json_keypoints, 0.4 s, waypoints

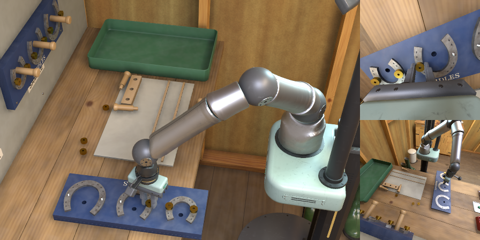R 482 336 52, 0 0 -100, 97 -24 0, 22. Base. Camera 193 1322 1373, 14 -71 -69, -98 -19 0
{"arm": {"points": [482.5, 336.2, 171.9, 461.9, 341.4, 52.0, 502.9, 331.3, 51.9]}, "base": [0.0, 0.0, 0.000]}

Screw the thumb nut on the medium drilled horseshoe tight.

{"arm": {"points": [482.3, 336.1, 172.4, 477.6, 345.2, 52.4, 487.1, 327.6, 52.4]}}
